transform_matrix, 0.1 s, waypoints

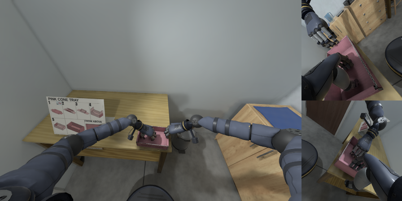R 460 -117 880, 1 1 -100, 6 100 1, 46, tips 15 17 124, 21 78 125, 4 77 125, -13 77 122, -27 80 110. L 468 52 817, 1 0 -100, 6 100 0, 44, tips 15 -17 124, 21 -77 125, 4 -76 125, -13 -78 121, -28 -80 109. Base. Camera 129 6 1541, 72 6 -70, 8 -100 0
right matrix: -0.998 0.063 0.008 0.460 0.063 0.998 0.006 -0.117 -0.007 0.007 -1.000 0.880; gripper: 0.046; thumb: 0.015 0.017 0.124; index: 0.021 0.078 0.125; middle: 0.004 0.077 0.125; ring: -0.013 0.077 0.122; little: -0.027 0.080 0.110
left matrix: -0.998 0.062 0.005 0.468 0.062 0.998 -0.001 0.052 -0.005 -0.001 -1.000 0.817; gripper: 0.044; thumb: 0.015 -0.017 0.124; index: 0.021 -0.077 0.125; middle: 0.004 -0.076 0.125; ring: -0.013 -0.078 0.121; little: -0.028 -0.080 0.109
base: 0.000 0.000 0.000

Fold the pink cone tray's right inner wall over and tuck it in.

right matrix: -0.998 0.063 0.006 0.455 0.063 0.998 0.003 -0.118 -0.006 0.003 -1.000 0.897; gripper: 0.047; index: 0.021 0.077 0.125; middle: 0.004 0.080 0.126
left matrix: -0.997 0.073 0.000 0.467 0.073 0.997 0.005 0.054 0.000 0.005 -1.000 0.829; gripper: 0.041; thumb: 0.015 -0.020 0.124; index: 0.021 -0.076 0.125; ring: -0.012 -0.078 0.121
